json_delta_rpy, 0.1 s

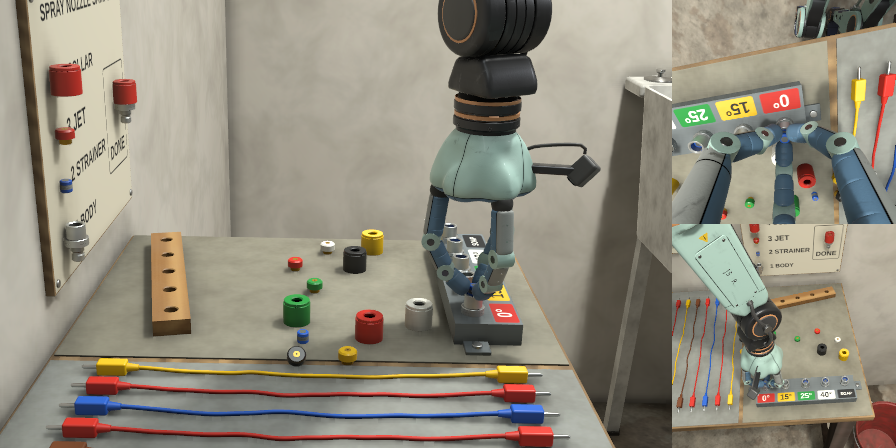R 254 -194 54, -1 0 -100, 48 88 0, 6, tips 0 -11 146, 10 6 146, -10 6 146. Camera 229 575 373, 19 -92 -33, -98 -21 2

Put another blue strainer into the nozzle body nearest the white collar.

{"arm": {"grip": 0.00, "thumb": {"thumb_x": 0.0, "thumb_y": -3.3, "thumb_z": 1.3}, "index": {"index_x": 3.5, "index_y": 2.0, "index_z": 2.0}, "middle": {"middle_x": -3.0, "middle_y": 2.0, "middle_z": 2.0}}}
